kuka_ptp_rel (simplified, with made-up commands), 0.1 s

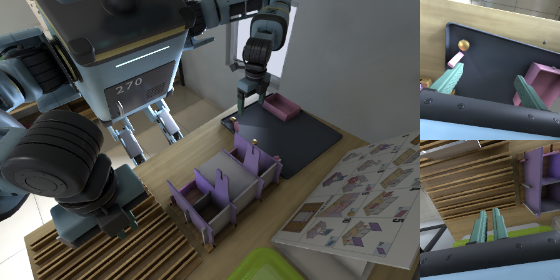R joints 134 49 -91 98 -81 97 -130, 533 -269 948, 1 0 -100, 0 100 0, 12. L joints 143 66 -121 137 -93 76 -116, 368 278 828, 1 -1 -100, 7 100 -1, 96. Torso joints 336. Base. Camera 746 -237 1322, -53 43 -73, 66 75 -4

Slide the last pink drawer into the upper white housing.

R: PTP_REL {A1 -0.12, A2 -0.02, A3 -0.06, A4 0.02, A5 -0.06, A6 -0.10, A7 0.02}
L: PTP_REL {A1 -0.60, A2 5.08, A3 0.98, A4 -1.29, A5 -0.52, A6 1.95, A7 -5.91}
SET_torso({t1 1.0})
